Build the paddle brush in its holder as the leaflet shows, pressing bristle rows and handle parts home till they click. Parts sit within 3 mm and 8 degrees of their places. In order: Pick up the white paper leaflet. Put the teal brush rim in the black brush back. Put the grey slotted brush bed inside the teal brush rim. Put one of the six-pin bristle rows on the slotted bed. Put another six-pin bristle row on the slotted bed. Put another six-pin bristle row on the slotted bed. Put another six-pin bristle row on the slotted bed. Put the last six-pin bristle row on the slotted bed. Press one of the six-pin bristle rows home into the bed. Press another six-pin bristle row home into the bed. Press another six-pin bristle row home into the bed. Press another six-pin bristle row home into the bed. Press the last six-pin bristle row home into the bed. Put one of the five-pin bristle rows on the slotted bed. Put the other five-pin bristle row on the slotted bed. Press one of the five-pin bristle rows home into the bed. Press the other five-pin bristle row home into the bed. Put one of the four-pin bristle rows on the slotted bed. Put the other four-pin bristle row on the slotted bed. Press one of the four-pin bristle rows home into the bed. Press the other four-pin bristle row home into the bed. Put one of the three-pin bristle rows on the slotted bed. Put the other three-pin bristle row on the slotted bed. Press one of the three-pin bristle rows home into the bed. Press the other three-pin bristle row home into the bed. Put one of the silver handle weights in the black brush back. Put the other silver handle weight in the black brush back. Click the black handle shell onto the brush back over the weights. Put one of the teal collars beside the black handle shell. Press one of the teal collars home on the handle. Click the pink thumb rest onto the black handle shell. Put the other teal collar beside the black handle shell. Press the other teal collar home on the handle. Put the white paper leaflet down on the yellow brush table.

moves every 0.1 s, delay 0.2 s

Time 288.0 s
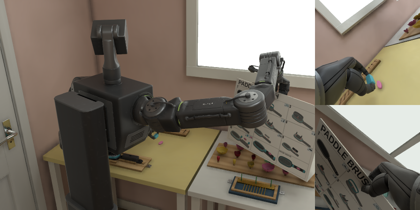C524 R614640578500600500567500574000t512530605i516542605m504541603r489538602l477541592e568614494 L488722655528590532440543433011t512477604i512444605m505462553r491465547l482465543e388697606

R498470499e500471501 L499472500e501472501
R498471499e500472501 L499472500e501472500
R498470499e500471501 L498471500e501472500
R498470500e500472501 L498472499e501472500
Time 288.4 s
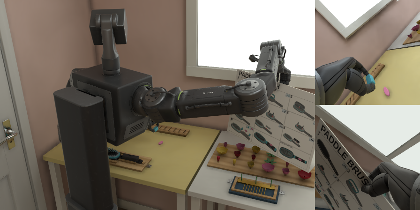C524 R614629578500600500567500574000t512530605i516542605m504541603r489538602l477541592e568604494 L488712655528590532440543433011t512477604i512444605m505462553r491465547l482465543e388688606

R498471500e500472501 L498473499e500472500
R498471500e500472501 L498473500e501472500
R498471500e500472501 L499472500e501472501
R498473500e500472501 L499474500e501473500
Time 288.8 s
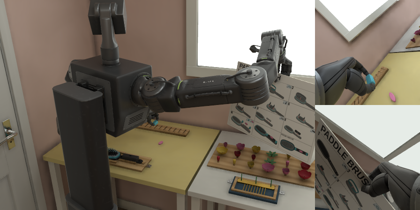C524 R614620578500600500567500574000t512530605i516542605m504541603r489538602l477541592e568595494 L488703655528590532440543433011t512477604i512444605m505462553r491465547l482465543e388679606

R498478500e500475500 L499480500e501475499
R498486500 L498488500e501483498
hold
hold
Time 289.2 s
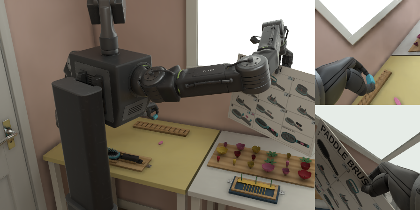C524 R614612578500600500567500574000t512530605i516542605m504541603r489538602l477541592e568586494 L488695655528590532440543433011t512477604i512444605m505462553r491465547l482465543e388670606

hold
L495505490497498502500
L490512479494495503500
L485521466491492505500
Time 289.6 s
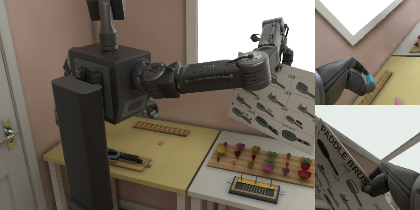C524 R614611578500600500567500574000t512530605i516542605m504541603r489538602l477541592e568584494 L488694655528590532440543433011t512477604i512444605m505462553r491465547l482465543e388668605

L481527457489490507500
L479531453488489508500
L478532451487488509500e501502458
L478532451486488509500
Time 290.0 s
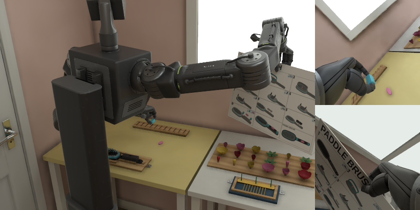C524 R614611578500600500567500574000t512530605i516542605m504541603r489538602l477541592e568584494 L484700646522594526443534425011t512477604i512444605m505462553r491465547l482465543e387669597

L478533451486488509500
L478534451486488508500
L479535454487489508500e501496471
L483536462490491507500e500497488
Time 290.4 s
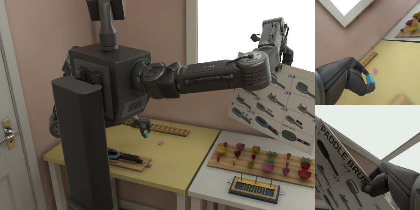C524 R614611578500600500567500574000t512530605i516542605m504541603r489538602l477541592e568584494 L477711629510599513451517414011t512477604i512444605m505462553r491465547l482465543e387669583

L487536473493494505500e501500497
L492533485496496503500e503501500
L495527493
L497517497
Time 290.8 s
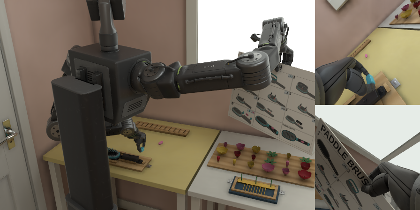C524 R614611578500600500567500574000t512530605i516542605m504541603r489538602l477541592e568584494 L471723616502600502460502408011t512477604i512444605m505462553r491465547l482465543e388668576

hold
hold
L499500500
hold
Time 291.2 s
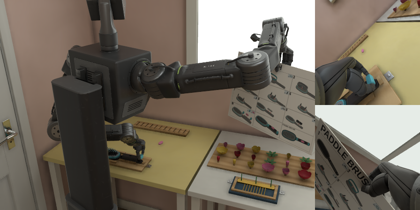C524 R614611578500600500567500574000t512530605i516542605m504541603r489538602l477541592e568584494 L470730614500600500462500408011t512477604i512444605m505462553r491465547l482465543e388669575

hold
hold
hold
hold
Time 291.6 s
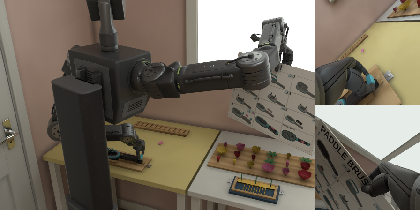C524 R614611578500600500567500574000t512530605i516542605m504541603r489538602l477541592e568584494 L470730614500600500462500408011t512477604i512444605m505462553r491465547l482465543e389669576

L497501500501499499500
L495502500504498497500t500483495r500499500
L495504500506497496500
L496505500
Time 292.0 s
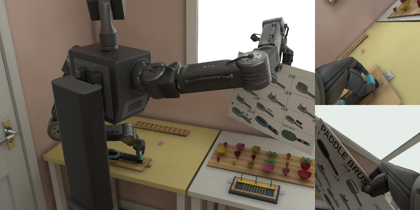C524 R614611578500600500567500574000t512530605i516542605m504541603r489538602l477541592e568584494 L470730614500600500462500408011t512477604i512444605m505462553r491465547l482465543e389669575

L497506500503498498500
L497507500e501501503
L498507500e500502507
hold
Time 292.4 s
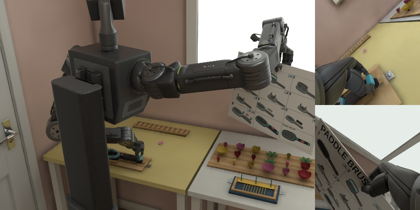C524 R614611578500600500567500574000t512530605i516542605m504541603r489538602l477541592e568584494 L469731614504600506465506407011t511477604i512444605m505462553r491464547l482465543e388668573

L499503501
Lt503483495
hold
L498500500
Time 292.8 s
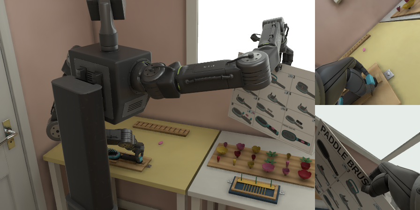C524 R614611578500600500567500574000t512530605i516542605m504541603r489538602l477541592e568584494 L469733614504600506465507406011t511477604i512444605m505462553r491464547l482465543e388668575

hold
Lt501490498i501509498
Lt500499500i500501500
Lt500501500i500499500
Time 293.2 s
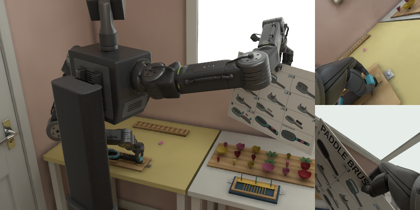C524 R614611578500600500567500574000t512530605i516542605m504541603r489538602l477541592e568584494 L469733614504600506465507406011t511477604i512444605m505462553r491464547l482465543e388668575

Lt500501500i500499500
Lt500502500i500498500
L499500500t500502500i500498500
Lt500505500i500496500m500501503r500500501l500500501
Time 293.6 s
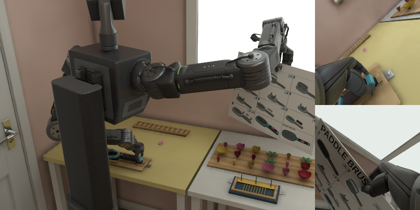C524 R614611578500600500567500574000t512530605i516542605m504541603r489538602l477541592e568584494 L469733614504600506465507406014t511479604i512442605m505462553r491464547l482465543e388668575

Lt501504500m500501506r500500503l500502504
Lm500502506r500501503l500501503
Lt501501500m500500505r500502505l501501504
L499498500m500500504r500501503l501501503
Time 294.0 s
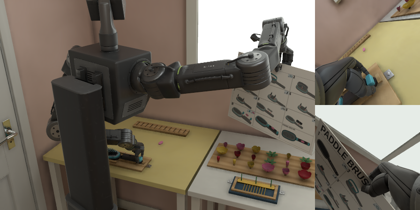C524 R614611578500600500567500574000t512530605i516542605m504541603r489538602l477541592e568584494 L469733614504600506465507406019t511483604i512438605m505463556r491464548l482466544e388668575

L499495500r500500503
L498491500r500500502
L498487500498501501500l500500501
L499487500496502502500t500495500i500505500r500501502l500500501
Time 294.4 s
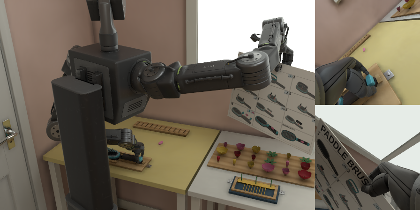C524 R614611578500600500567500574000t512530605i516542605m504541603r489538602l477541592e568584494 L469733614504600506465507406020t512484604i512438605m505464561r491465553l482467549e388668575

L500490501495503503500
L499495501496503503500t500495500i500505500
Lt500496500i500505500
Lt500496500i500505500
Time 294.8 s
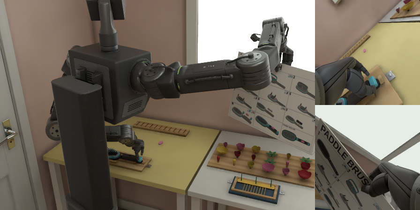C524 R614611578500600500567500574000t512530605i516542605m504541603r489538602l477541592e568584494 L469729614502600503464503407015t512481604i512441605m505464562r491466555l482467550e387668576

Lt500496500i500505500
Lt500496500i501506500
Lt500496500i501506500
Lt500496500i501505500
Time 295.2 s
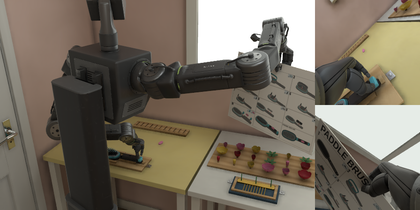C524 R614611578500600500567500574000t512530605i516542605m504541603r489538602l477541592e568584494 L469729614500600501462501408008t512476604i513446606m505464562r491467556l482467550e387668577

Lt500496500
Lt500498500
Lt501494498i501507498r500500499
L499501500t500499500i500501500r500499500
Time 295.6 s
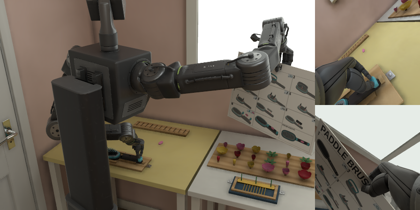C524 R614611578500600500567500574000t512530605i516542605m504541603r489538602l477541592e568584494 L469729614500600501462501408000t513471604i514452606m505464562r491467556l482467550e387668577

L499503500t500496499i500504499
L499505500t501490497i502509496m500500498r500500498l500500498
L498506500t500500501i500498501m500500501r500501500l501500500
L498506500i499496501r500500501l500500501
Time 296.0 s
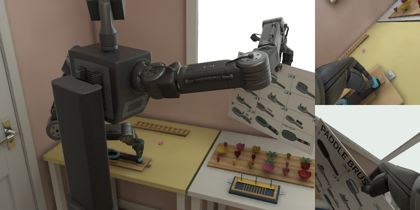C524 R614611578500600500567500574000t512530605i516542605m504541603r489538602l477541592e568584494 L469729614500600501462501408000t513468604i514456605m505464562r492466555l482467550e387668577

L498508500i499496501r500500501
L498510500t499503501i499496501
R498498501 L497512501i499496501
L497513501t499504501
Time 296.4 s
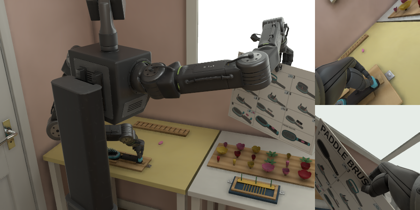C524 R614611577500600500567500574000t512530605i516542605m504541603r489538602l477541592e568584494 L470730614501600501462501408000t513466604i514456605m505464563r492466556l482467550e387668577

Lt500505501i499495501
hold
Lt500506502
Lt500505501
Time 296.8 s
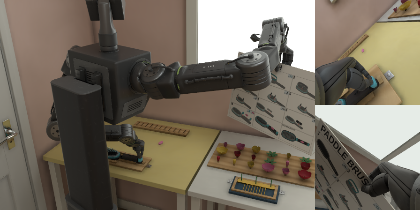C524 R614611577501600500567499574000t512530605i516542605m504541603r489538602l477541592e568584494 L470730614501600501462501408000t513465604i514456605m505464563r492466555l482467550e388668577

Lt500497499i500503499m500500499r500500499l501500499
L497511501t501491497i501509497m500500497r500500497l501500498
L497507501t502484494i503515493
L497502501t502482493i503516492
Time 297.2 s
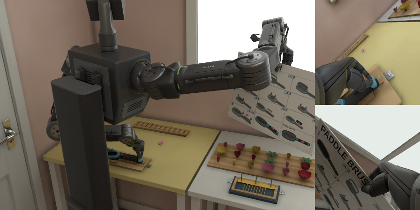C524 R614611577501600500567499574000t512530605i516542605m504541603r489538602l477541592e568584494 L470730614501600501462501408000t513466603i514456604m505464562r492466555l482467550e388669577

L497500501t502488495i502510495
L498498502t501500499i500499499m500500501r500500501l500500501
L498496501t500509501i498490501m500500502r500500502
L498494500t500510502i498490502
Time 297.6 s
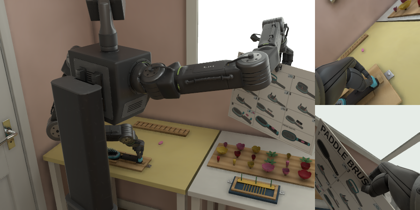C524 R614611578500600500567500574000t512530605i516542605m504541603r489538602l477541592e568584494 L469730614501600500462501408000t513465603i515457604m505464560r492466553l482467548e387669577

L498490499m500500502r500500502l500500501
L498488499r500500501
L499485500i500499500
L499484500e498499503
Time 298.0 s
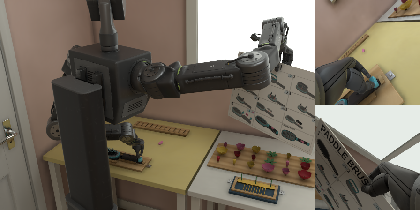C524 R614611578500600500567500574000t512530605i516542605m504541603r489538602l477541592e568584494 L469729615500600501462501408005t513473605i513448605m505464562r492466555l482467549e387668577

L499487500
L499492500
hold
hold
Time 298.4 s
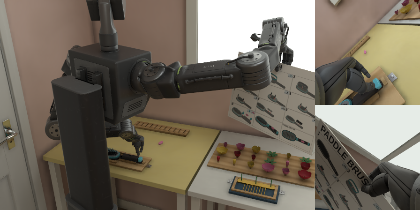C524 R614611578500600500567500574000t512530605i516542605m504541603r489538602l477541592e568584494 L469724614500600501462501408007t513475605i513447605m505464563r492466555l482467550e386668577

hold
hold
hold
hold
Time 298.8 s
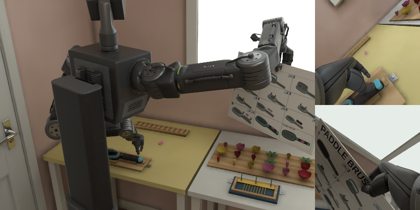C524 R614611578500600500567500574000t512530605i516542605m504541603r489538602l477541592e568584494 L469723614500600501462501408007t513475605i513447605m505464563r492466555l482467550e386668577

L499501500
hold
hold
L498500500
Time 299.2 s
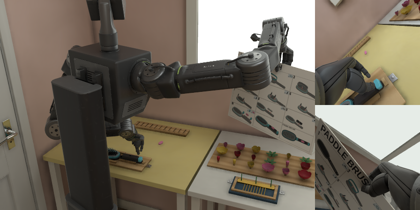C524 R614611578500600500567500574000t512530605i516542605m504541603r489538602l477541592e568584494 L469723614500600501462501408007t513475605i513447605m505464563r492466555l482467550e386668577

hold
hold
Lt500501500i500498500
Lt499507501i499490502
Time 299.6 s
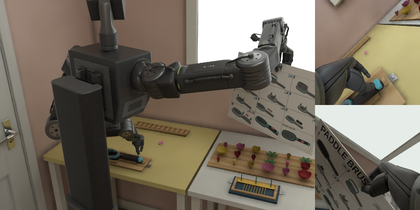C524 R614611578500600500567500574000t512530605i516542605m504541603r489538602l477541592e568584494 L469723614500600501462501408007t513475605i513447605m505464563r492466555l482467550e386668577

Lt499520501i499478501
Lt500529500i500471499
Lt501528497i501475496
hold
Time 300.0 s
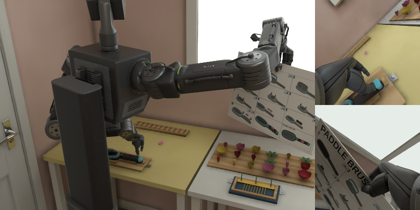C524 R614611578500600500567500574000t512530605i516542605m504541603r489538602l477541592e568584494 L469723614500600501462501408020t512483606i512436607m505464563r492466555l482467550e386668577

hold
hold
hold
hold
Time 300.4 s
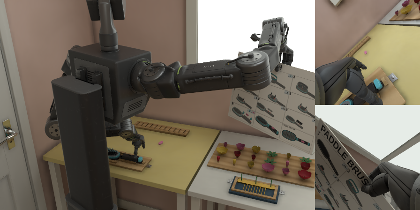C524 R614611578500600500567500574000t512530605i516542605m504541603r489538602l477541592e568584494 L469723614500600501462501408058t513510603i513414605m505464563r492466555l482467550e386668577

hold
hold
L501500506500505500500t500492501i500504500
L504500511500511500500t500488497i500510493
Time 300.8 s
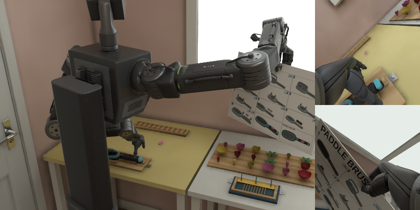C524 R614611578500600500567500574000t512530605i516542605m504541603r489538602l477541592e568584494 L469723614500600501462501408059t513511603i513414605m505464563r492466555l482467550e386668577

L507500518500518500500t500485491i500510491
L509499521500521500500t500487487i500508487
L510500523500523500500t500489490i500508490
L510500523500524500500t500489495i500510495
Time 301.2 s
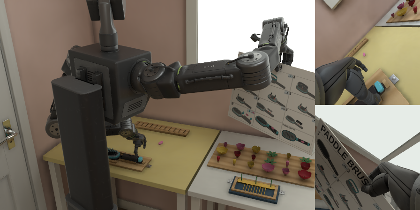C524 R614611578500600500567500574000t512530605i516542605m504541603r489538602l477541592e568584494 L471723617500600501453501412040t513498601i513426601m505464563r492466555l482467550e385668582

L510500523499524500500t501491498i501510498
L510499523499524499500t500496499i500503499m500500499
L510499523500524499500t500501500i500502500
L510499524500524499500t499500500i500502500
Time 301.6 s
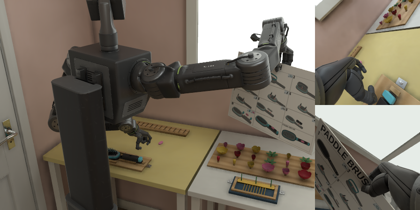C524 R614611578500600500567500574000t512530605i516542605m504541603r489538602l477541592e568584494 L475724625500600501431500427021t514484591i513437592m505464563r492466555l482467550e384667597

L510499523500524500500t500499500
L509499524500524500500t500499499i500503499
L509499524499524500500t501494499i501507498m500500499r500500498l500500499
L510499524499524499500t500499500i500501500m500500501r500499500l501500500
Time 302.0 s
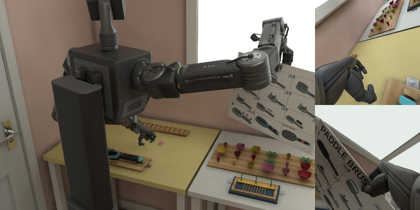C524 R614611578500600500567500574000t512530605i516542605m504541603r489538602l477541592e568584494 L478724632500600501414500448018t513483591i514440592m505464562r492466555l482467550e385664613

L510499524499524499500i500498501m500500501r500500501
L510499524500524500500r500500501l500500501
L510499524500524500500
L510499523500524500500
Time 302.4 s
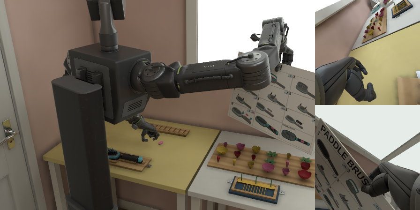C524 R614611578501600500567500574000t512530605i516542605m504541603r489538602l477541592e568584493 L482724640500600500404500474015t513481590i514442591m505464562r492466555l483467550e388658628

L510499524499524500500
L510499524500524500500
L510499524500524499500t501500500
L510499524500524499500
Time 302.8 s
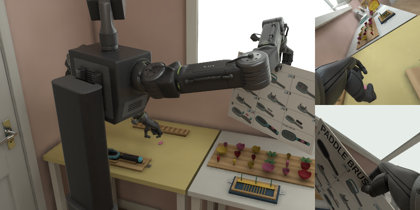C524 R614611578501600500567500574000t512530605i516542605m504541603r489538602l477541592e568584493 L486724648499600501400499501016t513481590i514441592m505464563r492466556l482467550e394651641

L510499524500524499500
L511499523500524500500
L511502523500524500500
L511506521500523500500
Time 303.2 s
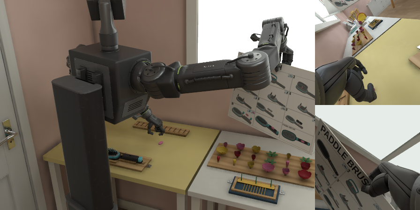C524 R614611578501600500567500574000t512530605i516542605m504541603r489538602l477541592e568584493 L489724656500600501404500528016t514481590i514441592m505464563r492466556l482467550e403647648

L509514518500520499500
L507521514500516499500
L504526508500510500500
L501526504
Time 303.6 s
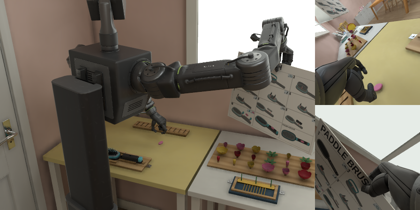C524 R614611578501600500567500574000t512530605i516542605m504541603r489538602l477541592e568584493 L493726663500600500414500551016t514481590i514441592m505464563r492466556l482467550e415649648

L499519501
hold
hold
hold
